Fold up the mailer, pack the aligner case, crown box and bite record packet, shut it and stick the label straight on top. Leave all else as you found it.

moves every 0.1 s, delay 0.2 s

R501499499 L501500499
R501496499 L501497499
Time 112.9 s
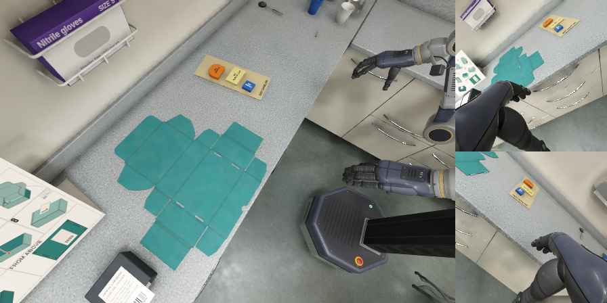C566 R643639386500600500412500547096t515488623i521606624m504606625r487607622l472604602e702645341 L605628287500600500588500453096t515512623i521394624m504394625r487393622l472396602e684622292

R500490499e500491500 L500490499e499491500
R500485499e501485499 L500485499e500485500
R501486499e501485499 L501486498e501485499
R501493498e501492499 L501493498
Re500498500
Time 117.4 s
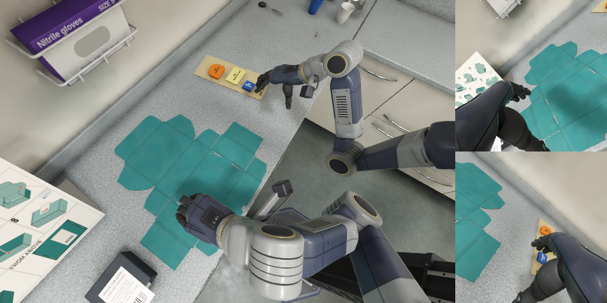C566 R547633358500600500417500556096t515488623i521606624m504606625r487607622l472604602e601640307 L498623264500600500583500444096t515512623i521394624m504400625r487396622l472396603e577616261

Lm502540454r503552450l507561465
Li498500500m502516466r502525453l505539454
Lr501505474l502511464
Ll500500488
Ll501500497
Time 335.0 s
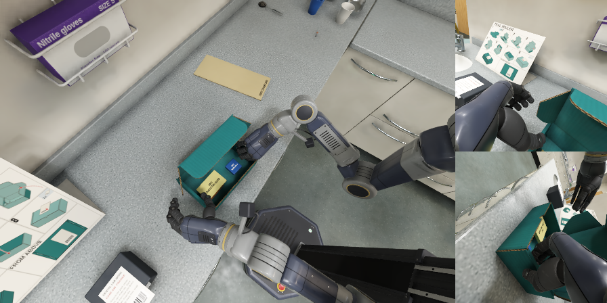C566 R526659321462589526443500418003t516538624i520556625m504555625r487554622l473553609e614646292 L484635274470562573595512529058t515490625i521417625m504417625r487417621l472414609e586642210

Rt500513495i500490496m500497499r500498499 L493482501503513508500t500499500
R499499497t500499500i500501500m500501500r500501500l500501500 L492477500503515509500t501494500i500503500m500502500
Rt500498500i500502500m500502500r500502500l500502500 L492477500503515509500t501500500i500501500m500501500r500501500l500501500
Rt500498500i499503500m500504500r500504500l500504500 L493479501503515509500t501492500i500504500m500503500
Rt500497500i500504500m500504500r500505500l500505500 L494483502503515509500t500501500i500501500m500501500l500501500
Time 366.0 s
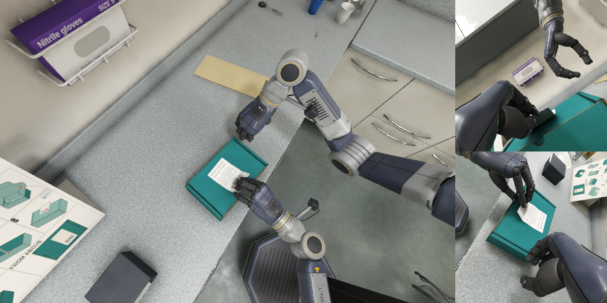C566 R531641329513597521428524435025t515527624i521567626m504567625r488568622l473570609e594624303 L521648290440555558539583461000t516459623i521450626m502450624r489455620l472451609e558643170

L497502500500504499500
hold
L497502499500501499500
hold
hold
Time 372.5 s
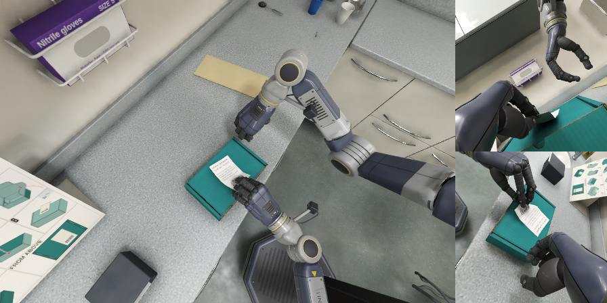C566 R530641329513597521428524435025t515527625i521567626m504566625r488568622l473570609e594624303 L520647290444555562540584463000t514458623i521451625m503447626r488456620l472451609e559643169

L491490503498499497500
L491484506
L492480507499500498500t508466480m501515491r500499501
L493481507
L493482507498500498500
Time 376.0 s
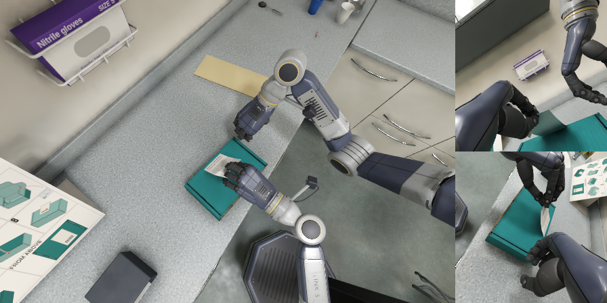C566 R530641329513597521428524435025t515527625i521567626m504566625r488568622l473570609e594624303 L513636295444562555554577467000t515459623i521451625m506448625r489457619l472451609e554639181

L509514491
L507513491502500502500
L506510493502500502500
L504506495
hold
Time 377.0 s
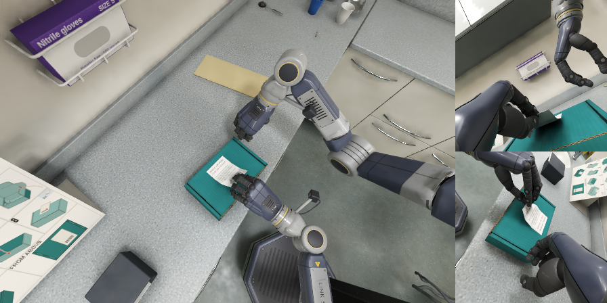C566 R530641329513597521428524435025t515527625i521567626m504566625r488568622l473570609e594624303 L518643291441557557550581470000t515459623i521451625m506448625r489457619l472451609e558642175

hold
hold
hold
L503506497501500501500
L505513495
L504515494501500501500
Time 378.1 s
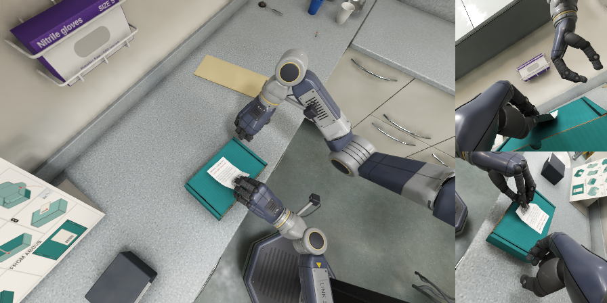C566 R531641329513597521428524435025t515527625i521567626m504566625r488568622l473570609e594624303 L520647290440554559548583472000t514458623i521451625m503446625r489456619l472451609e558642174

R486503486
R473507472
R467509466
R468509466
R470509468
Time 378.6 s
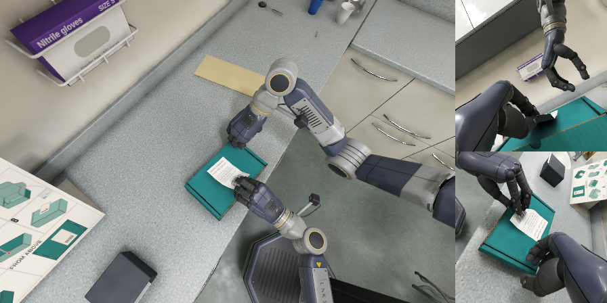C566 R521643320513597521428524435025t515527625i521567626m504566625r488568622l473570609e589625299 L520647290440554559548583472000t515458623i521451625m505446625r489456619l472451609e558642174

R472508471
R478506477 Lm501518490r501503498
R485505484
R492509492
R498514497
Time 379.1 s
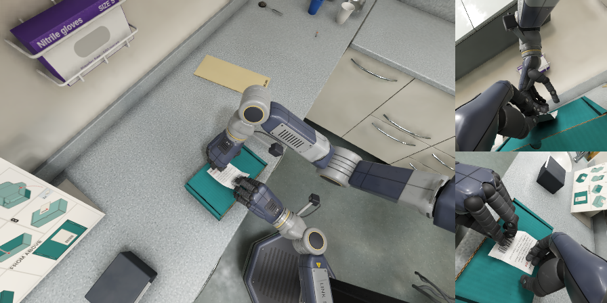C566 R508648306513597521428524435025t515527625i521567626m504566625r488568622l473570609e583626295 L520647290440554559548583472000t514458623i521451625m503446625r489457619l472451609e558642174

R500510499
hold
Rm500501501
Ri500505502m499502501
Ri500506502
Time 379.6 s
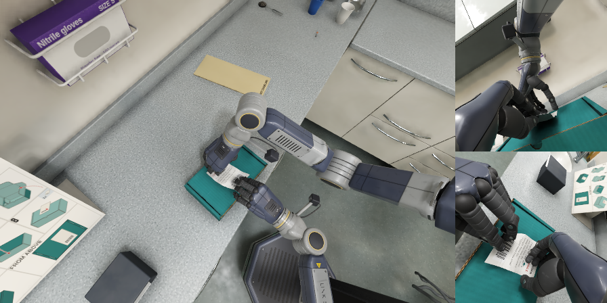C566 R508650305512597521428523435022t515527625i521563624m504565625r488568622l473570609e583627294 L520647290440554559548583472000t514458623i521451625m503446625r489457619l472451609e558642174

Ri500508502m499503501
Rm500503501 Lt509473487i497522489m502513494r500502499
Ri501509502m500503501 Lt503491497i499508497m501505498r500501500
Ri501510502m500503501 Lt500501500i500499500m500499500r500499500l500499500
Ri501510502m500503501 Lt500502500i500497501m499498500r500497500l500497500
Ri500511502 Lt500503500i500494501m499498500r500496500l500496500
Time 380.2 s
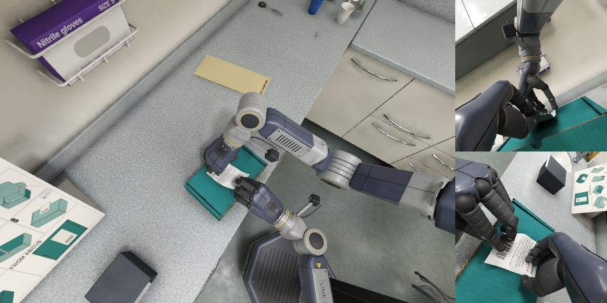C566 R508650305512597521427523435023t515527625i521563625m504566625r488568622l473570609e583627294 L521647290440555559548583472000t515459623i521450625m503444625r489456619l472451609e558642174

Rm500504501 Lt499505500i500495500m499497499r500495500l500495500
Ri500512502 Lt499513501i500487499m500493499r500490501l500486500
Lt499516502i500485498m501492499r499485502l500488500
Ri500512502m500503501 Lt499517502m501495500r499487502
Ri501512502m500501501 Lt500504501i500496499m501500500r499491501l500496500
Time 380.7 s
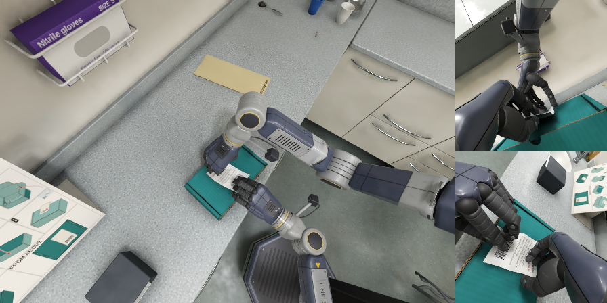C566 R508650305513597521428523435025t515527625i521565625m504568625r488568622l473570609e583627294 L519649290440556558549582471020t515471623i521437625m503435625r488442620l472437609e559643173

Ri501513503 Lt500498501i500501501r499496501
Lt500496501i500503501
R501505499
Ri500514502m500500501 Lm500500501
hold
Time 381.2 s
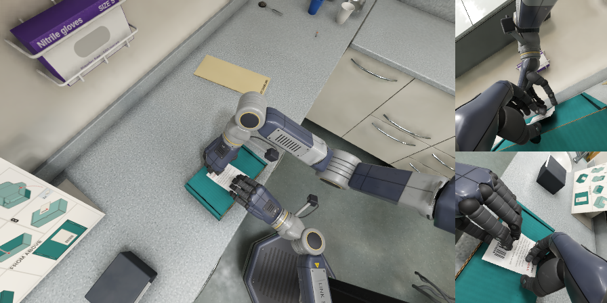C566 R508650305512597521428523435025t515527625i521565625m504568626r488568622l473570609e583627294 L520649290440556558549582471020t515471625i521436625m504436625r487436622l472434609e558643173

hold
hold
Ri500515502 L499500500
Rm500500499 L499501500
hold
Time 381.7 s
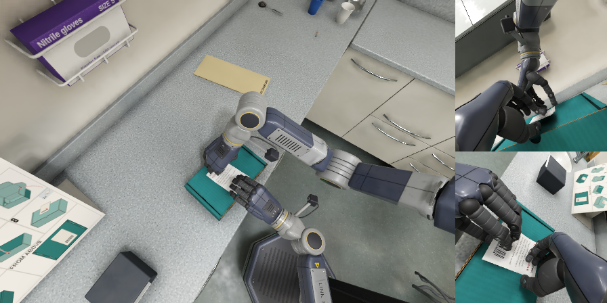C566 R508650305512597521428523435024t515527625i521565625m504567626r488568622l473570609e583627294 L519649290440556558549582471019t515470625i521436625m504436626r487436622l472434609e558642174

Ri500516502
hold
hold
Ri501516502
L504500495
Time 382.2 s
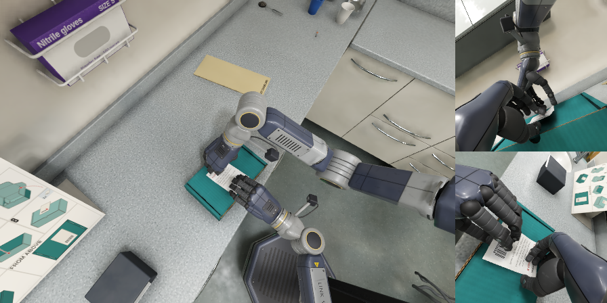C566 R508650305512597521428523435025t515527625i521566625m504567625r488568622l473570609e583627294 L519649290440556558549582471019t515470625i521436625m504436626r487436622l472434609e558642174

L513500486
Ri501517501 L519497476
L519493470
R503503497 L516488465
R507497492 L512481459
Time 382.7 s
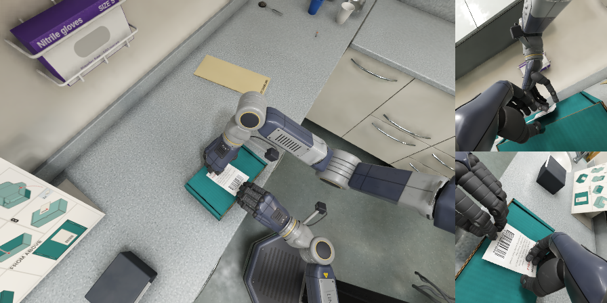C566 R508650305512597521427523435025t515527625i521567625m504567625r488568622l473570609e583627294 L528647279441556558549582471019t515470625i521436625m504436626r487436622l472434609e564645165

R511494487i501514502e508505499 L508478459
R516497484i500507501 L505483469
R515502486i500494500 L503490483
R508508493i499487499 L502496494
R503511498i500486499
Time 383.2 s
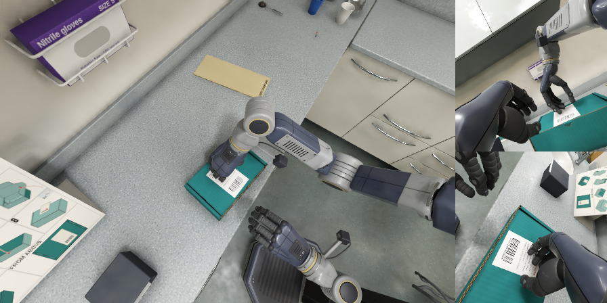C566 R513649300513597521428524435032t515527625i521581627m504567625r488568622l473570609e587630292 L531639264441556558549582471019t515470625i521436625m504436626r487436622l472434609e577646149

R502510500i500488499
R504505500i500492499
R509498496
R514494491
R516495485i500502500
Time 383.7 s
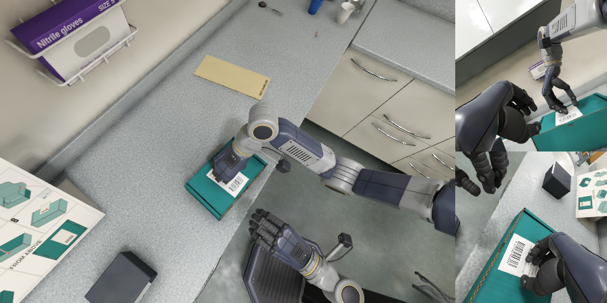C566 R515650298513597521428523435024t515527625i521563625m504567625r488568622l473570609e589632291 L531639264440556558549582471019t515470625i521436625m504436626r487436622l472434609e577646149

R514501485i500503501
R508508491i500504501
R502510497
hold
R502500501
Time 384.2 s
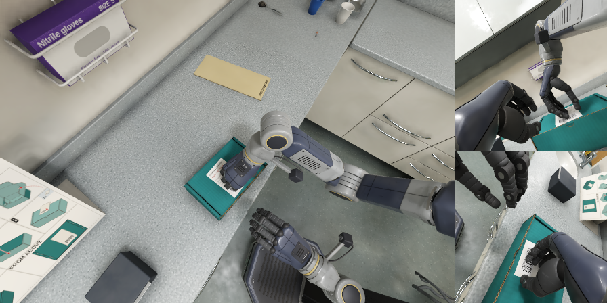C566 R520651293512597521427523435023t515527625i521563624m504567625r488568622l473570609e593635287 L531639264440556558549582472019t515470625i521436625m504436626r487436622l472434609e577646149

R505487503i501505502m500500501
R513477507i501505501
R529475515i500501500
R542478521e519499510
R546480523i500499500e527496517
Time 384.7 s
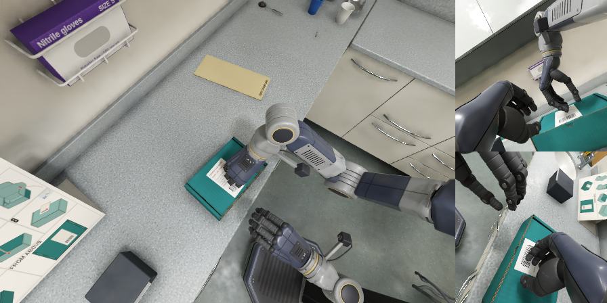C566 R526644297513597521428524435026t515527625i521568626m504567626r488568622l473570609e594634290 L531639264441556558549582471019t515470625i521436625m504436626r487436622l472434609e577646149

R545481524i500499500e535489526
R543482523e541484530
R535486518e536485524
R518493508e518491512
hold
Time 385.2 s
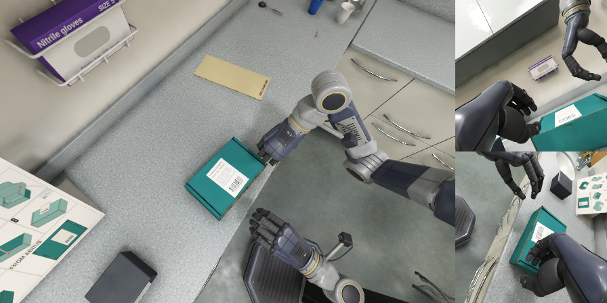C566 R549634310513597521428524435025t515527625i521567626m504567626r488568622l473570609e612629302 L531639265440556558549582471019t515470625i521436625m504436626r487436622l472434609e577646149

hold
hold
hold
R502499499500501500500
R501499500 L503500498
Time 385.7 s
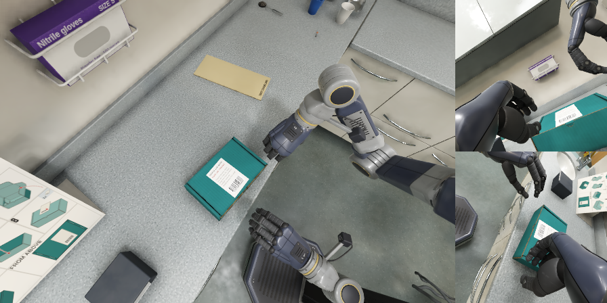C566 R550634311513597521428524435025t515527625i521567626m504567626r488568622l473570609e613628303 L531639264440556558549582471019t515470625i521436625m504436626r487436622l472434609e577646149

hold
hold
L500499499
hold
R499500498 Lt500503500i500497500m500497500r500497500l500497500
R487508492e502496504 L501497495
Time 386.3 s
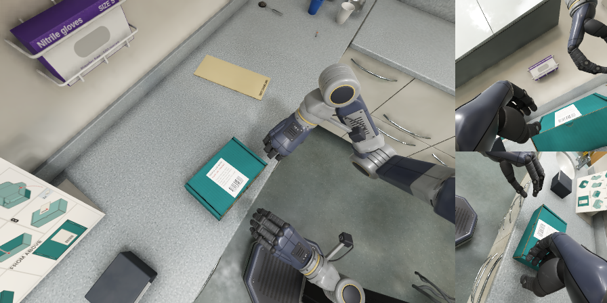C566 R550634311513597521427524436025t515527625i521567626m504567626r488568622l473570609e613628303 L532639264440556558549582471019t515470625i521436625m504436626r487436622l472434609e577646149

R473517484e503491509 L500495491
R467521481e499488512 L500494488t501504500i500496500m500497500r500496500l500496500
R465522480e491493508 L500495488t501502500i500498500r500498500l500497500
R465522480500499501500 L499494489t500505500i500495500m500495500r500495500l500495500
R467521481 L499495489t500502500i500498500m500498500r500498500l500498500
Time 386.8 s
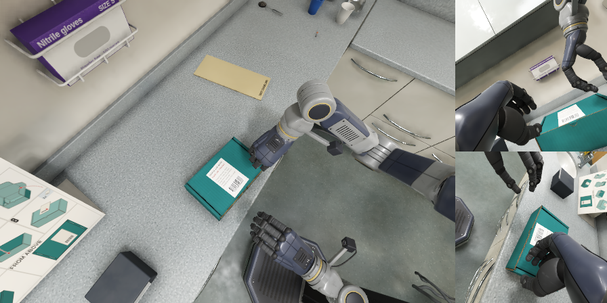C566 R534644303514597521428524436025t515527625i521567626m504567626r488568622l473570609e611624307 L532637260441556558549582471028t515475625i521431625m504431626r487431622l472429609e580646145

R477514486 L500495489t500506500i500494500m500494500r500494500l500494500
R489507492 L501494489t500502500i500498500m500498500r500498500l500498500
R497507497 L501494489t500507500i500494500m500494500r500494500l500494500
R501510498 L501494489t500502500i500499500m500499500r500499500l500498500
R501507499 L500495489t500507500i500493500m500493500r500493500l500494500
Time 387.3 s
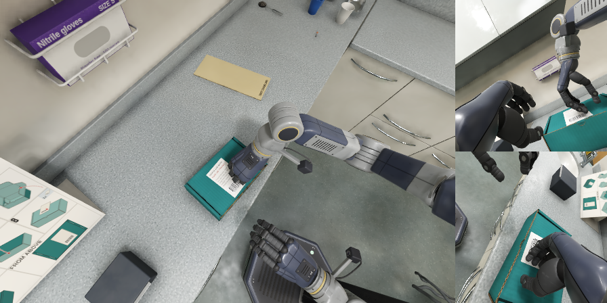C566 R526650298513597521428524435025t515527625i521567626m504567626r488568622l473570609e605625305 L532634255441556558549582471039t515480625i521426626m504426626r487426622l472424609e585644141

L500495490t500502500i500498500m500498500r500498500l500498500
R497499505 L500495490t500507500i500493500m500493500r500493500l501495500
R491493510i500503501 L500495490t500502500i500499500m500499500r500499500l500498500
R482492516i500503501 L500495491t500507500i500494500m500494500r500493500l501495500
R475494520i500501500 L501495492
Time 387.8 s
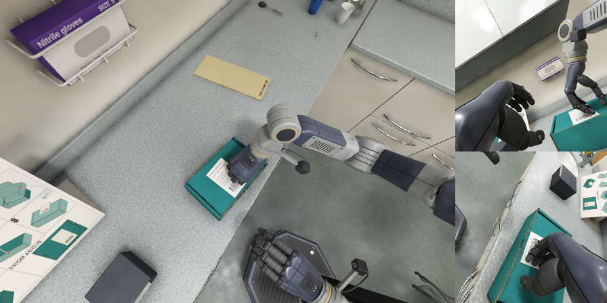C566 R524650300513597521428524435025t515527625i521567626m504566626r488568622l473570609e603624306 L532632249440556558549582471053t515487625i521419626m504419626r487419622l473417609e589643136

R474497521 L501497494
R477498518i500499500 Ll500498500
R487503510i500499500
R496509503
R501507499
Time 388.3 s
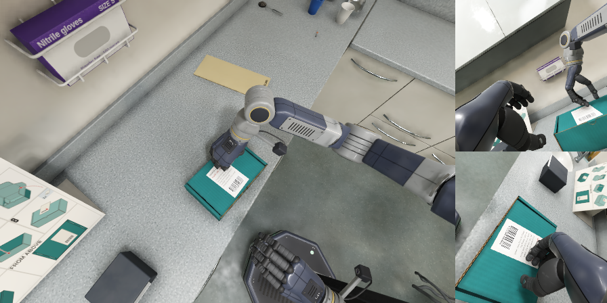C566 R511650309513597521428524435025t515527625i521566626m504566626r488568622l473570609e593617309 L532630248440556558549582471062t515492625i521415626m504415626r487414622l473412609e591642135

hold
R498499495i500502500e498496502 L500500499
R493493490
R485492481i500503501
R481496473i500501500
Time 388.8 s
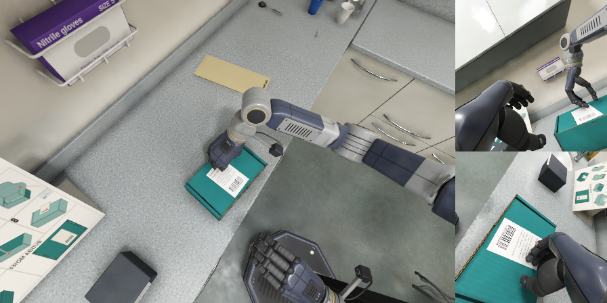C566 R510649307513597521428524435025t515527625i521566625m504566626r488568622l473570609e592616310 L532630247440556558549582471062t515492625i521415626m504415626r487414622l473412609e591641135

R485499478
R493500489i500499500
R499505496
R501510499
R501507500
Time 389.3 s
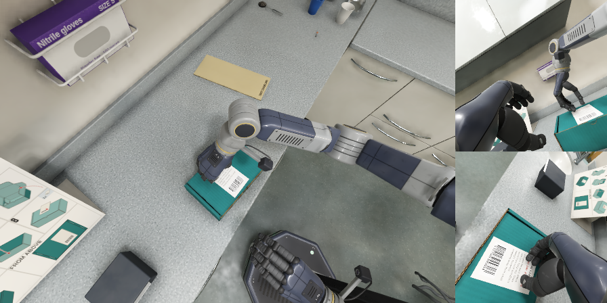C566 R503650299513597521428524435025t515527625i521566626m504567626r488568622l473570609e586616307 L532630247440556558549582471062t515492625i521415626m504415626r487414622l473412609e591641135

R502504500
R506499497
R512494492i501503500
R521494484
R527497478i500501500
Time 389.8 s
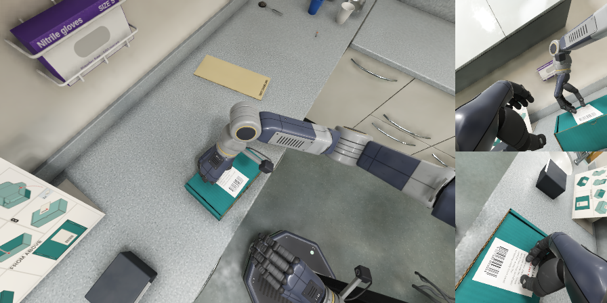C566 R505650297513597521428524435025t515527625i521566626m504567626r488568622l473570609e588617307 L531631247441556558549582471062t515492625i521415626m504415626r487414622l473412609e591641135

R528500477e519513496
R524501479i500499500
R514506487i500499500
R505511495
R501508499
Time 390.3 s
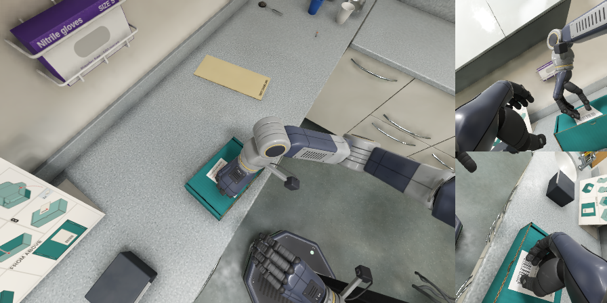C566 R518650287512597521428524435025t515527625i521567625m504567626r488568622l473570609e598624304 L532630247440556558549582471062t515492625i521415626m504415626r487414622l473412609e591642135

hold
Ri500503501m500501500
hold
Ri500504501
hold
Ri501505502
hold
Ri501506502m500501500
R502505501 L500500501
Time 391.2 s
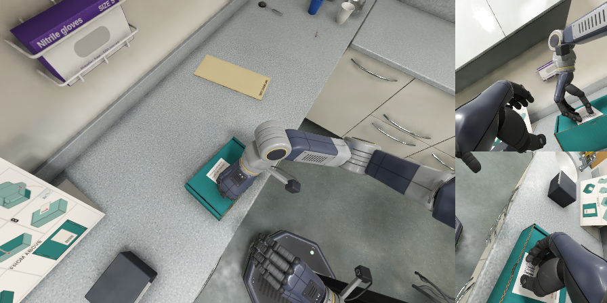C566 R518651287512597521428523435024t515527625i521564625m504567625r488568622l473570609e598625304 L532630247440556558549582472062t515492625i521415626m504415626r487414622l473412609e591642135

hold
Ri500507501m500499500
hold
Ri500508501
R502498501i501508502
R501485501
R505476502t500497500i501509501m500503500r500502500l500502500
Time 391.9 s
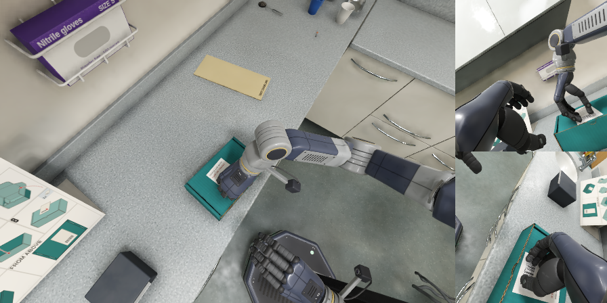C566 R518651287513597521428523435025t515527625i521568625m504566625r488568622l473570609e598625304 L532630247441556558549582471062t515492625i521415626m504415626r487414622l473412609e591642135

R515479506i500500499
R523486510t500495500i499500499m500506500r500505500l500505500
R525488511i499498499m500504500
R524489512t500494500i500502500m500505500r500506500l500506500 L501499499
R524490512i500502500
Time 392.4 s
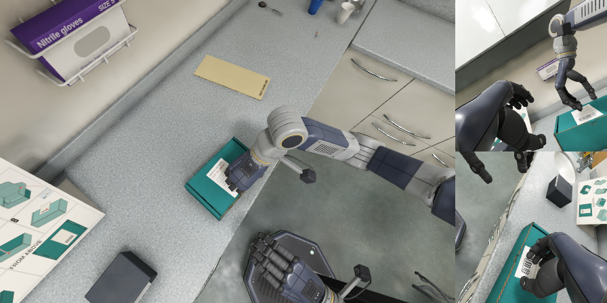C566 R526641292512597521428524435035t515523625i521573626m504572625r488572622l473574609e602623307 L532630248440556558549582471062t515492625i521415626m504415626r487414622l473412609e591642135

R524490511t500494500i500505500m500505500r500505500l500505500e517498504
R524489511m500504500e520492508
R524489511t500495500i500505500m500506500r500505500l500505500e524486513
R525489512e527482515
R525489512t500494500i500505500m500505500r500506500l500505500e527483512
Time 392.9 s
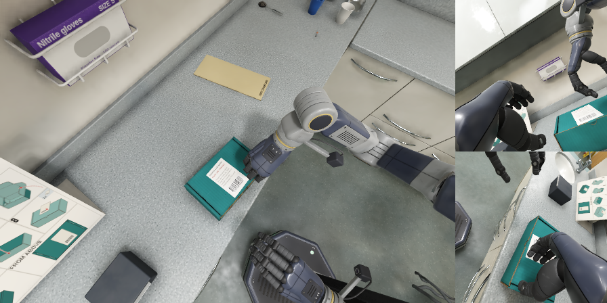C566 R539636299513597521428524435048t515516625i521578626m504578625r488579622l473581609e613621310 L531630248440556558549582471062t515492625i521415626m504415626r487414622l473412609e591642135

R524489511e526483509
R522490510t501495500i500505500m500504500r500505500l500503500e524485507
R519491509m500503500l500503500e520488504
R514494506e515490503
R507497502t500499500
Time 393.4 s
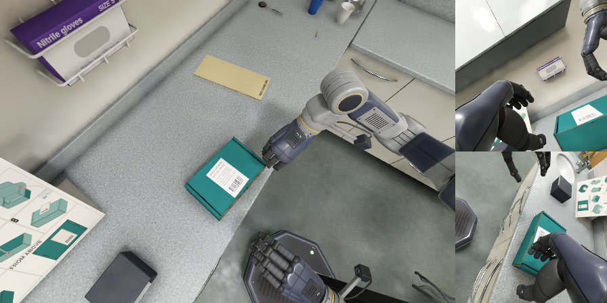C566 R551631306513597521428524435061t515509625i521585626m504585625r488586622l473587609e627612315 L532630248440556558549582471062t515492625i521415626m504415626r487414622l473412609e591642135

R502499499
hold
hold
hold
hold
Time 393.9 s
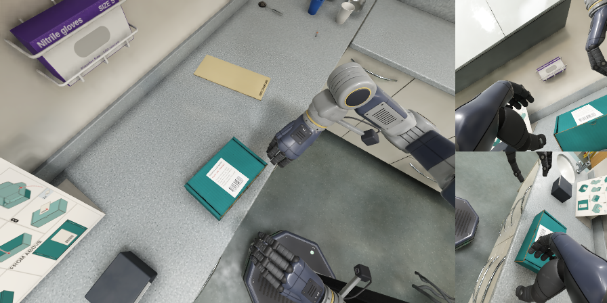C566 R552630307513597521428524435063t515508625i521585626m504585625r488586622l473588609e629611316 L531630248440556558549582471062t515492625i521415626m504415626r487414622l473412609e591642135

R501499498
hold
hold
hold
hold
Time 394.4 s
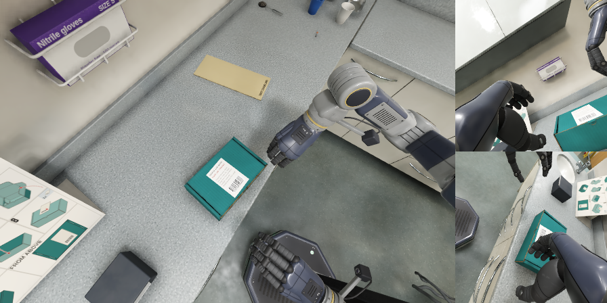C566 R553630307513597521428524435063t515508625i521585626m504585625r488586622l473588609e629611316 L532630248440556558549582471062t515492625i521415626m504415626r487414622l473412609e591642135

hold
hold
hold
hold
hold
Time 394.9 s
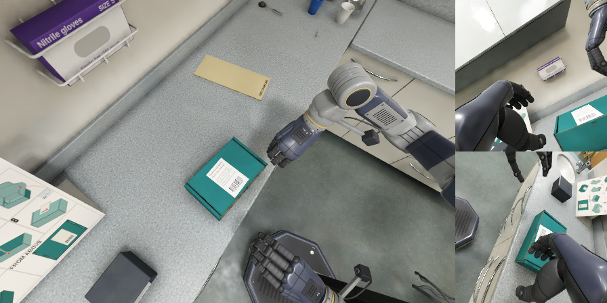C566 R553630307513597521428524435063t515508625i521585626m504585625r488586622l473588609e629611316 L532630248440556558549582471062t515492625i521415626m504415626r487414622l473412609e591642135

done
